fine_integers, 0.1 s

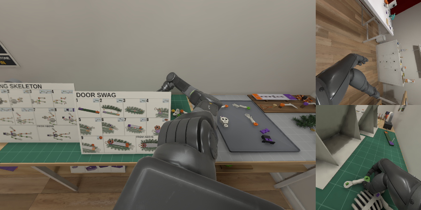R 236 -611 21, -12 40 -91, 94 33 2, 7, tips 16 31 124, 16 61 125, 7 45 63, -10 43 56, -22 42 51. L 403 608 103, 100 0 -6, 3 -82 57, 96, tips 15 12 123, 21 -106 124, 4 -106 125, -13 -107 122, -28 -104 102. Base. Head -69 41. Camera 29 -80 556, 25 -70 -66, -93 -36 2
23630,-61087,2079,-16039,-22737,-3738,671,1583,3133,12413,1573,6125,12540,679,4481,6293,-1000,4260,5587,-2187,4193,5058,40337,60776,10283,19361,6028,18307,9600,1505,1198,12309,2111,-10566,12423,397,-10620,12530,-1255,-10690,12154,-2812,-10440,10220,0,0,0,-12075,7176

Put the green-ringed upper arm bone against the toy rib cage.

23626,-61123,1675,-16039,-22739,-3741,0,1686,4745,11909,1843,4407,11938,676,4489,6294,-1053,4218,5660,-2149,4195,5046,40340,60767,10283,19365,6033,18300,9600,1503,1195,12310,2112,-10562,12425,397,-10616,12531,-1257,-10692,12153,-2813,-10438,10222,-11,9,2,-12069,7175
